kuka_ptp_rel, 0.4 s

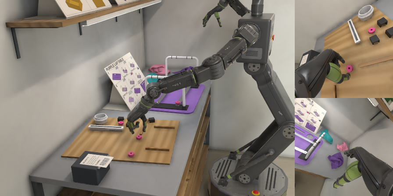R joints 52 79 -7 129 -94 103 -139, 353 -343 411, -1 0 -100, 100 -1 -1, 96, tips 15 -12 123, 21 106 124, 4 106 125, -13 107 122, -28 104 102. L joints 40 68 -49 45 83 -44 0, 452 684 59, -10 -6 -99, -87 -47 12, 24, tips 15 -20 125, 15 -74 125, 6 -43 74, -10 -40 66, -21 -39 60. Torso joints 465. Base. Camera -176 1846 742, 41 -84 -36, -91 -42 -5

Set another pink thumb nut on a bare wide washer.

R: PTP_REL {A1 -0.05, A2 0.04, A3 0.05, A4 0.01, A5 0.03, A6 -0.03, A7 0.00}
L: PTP_REL {A1 -0.35, A2 -3.37, A3 0.55, A4 -4.78, A5 0.58, A6 1.85, A7 -3.17}
L: GRIP(24.2)
